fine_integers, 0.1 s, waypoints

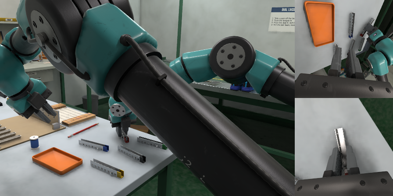R 837 -6 23, 32 -14 -94, -24 -97 6, 14. L 771 287 167, 14 -58 -80, 19 -78 60, 14. Camera 54 479 420, 76 -59 -27, -61 -79 3
83717,-571,2286,29768,-3481,5154,1385,77116,28662,16672,24830,2907,937,1391

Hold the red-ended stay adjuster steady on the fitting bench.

84018,39,2566,29591,306,5225,1,77434,27475,16451,24830,2902,942,1391
